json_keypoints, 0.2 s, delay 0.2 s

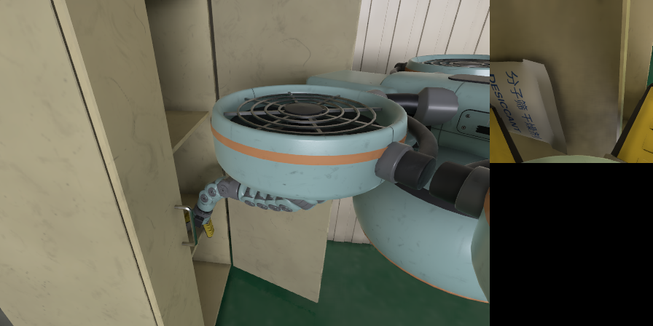R 674 243 492, 29 32 -90, -61 -67 -43, 87. Camera -101 519 1195, 73 -50 -47, -58 -81 -4
{"arm": {"points": [639.6, 204.3, 600.0, 706.7, 278.4, 514.7, 641.6, 207.1, 468.6]}}

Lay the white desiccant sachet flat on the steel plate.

{"arm": {"points": [639.8, 204.5, 591.3, 706.9, 278.5, 506.0, 641.8, 207.1, 459.9]}}
